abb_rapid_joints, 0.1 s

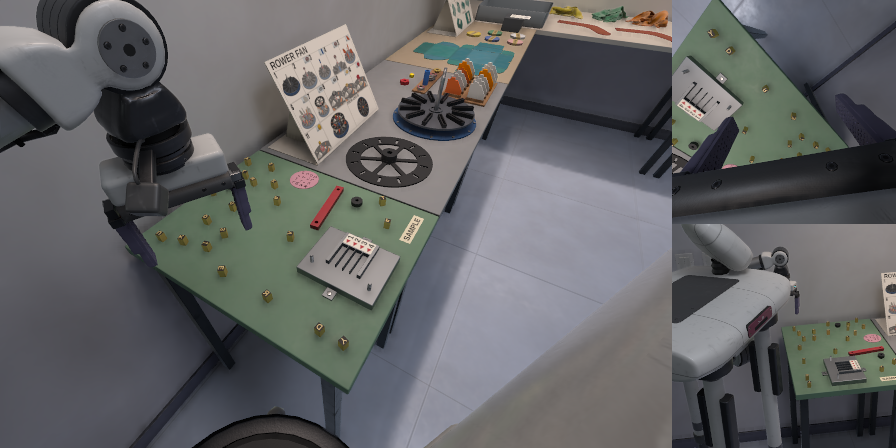R joints -66 111 58 125 54 102 111, 555 -25 278, 0 0 -100, 0 100 0, 110. Torso joints 580. Base. Camera 239 -41 573, 60 -35 -72, -51 -86 0
MoveAbsJ [-65.6,110.6,57.8,124.7,54.1,102.2,111.0], vmax, fine, tool0;
g_MoveTo 110.0;
Set_torso [580.3];
Set_base [0.0,0.0,0.0];

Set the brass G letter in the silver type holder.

Set_base [26.8,38.7,-4.0];
